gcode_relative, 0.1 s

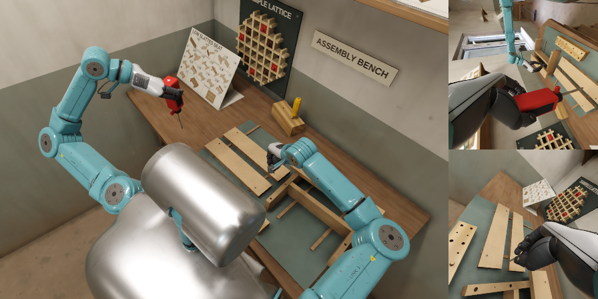R 499 41 202, 0 0 -100, 61 79 0, 0, tips 15 38 124, 24 52 126, 6 52 125. L 373 377 452, 79 5 -62, -7 100 0, 36, tips 16 -21 124, 23 -72 126, 7 -71 125. Base. Camera -44 -172 959, 50 40 -77, 63 -78 0

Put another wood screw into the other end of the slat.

T1 G91 G1 X25.0 Y-10.3 Z4.2
T2 G91 G1 X0.0 Y0.0 Z0.0 A0.0 B0.0 C0.0 S20.4
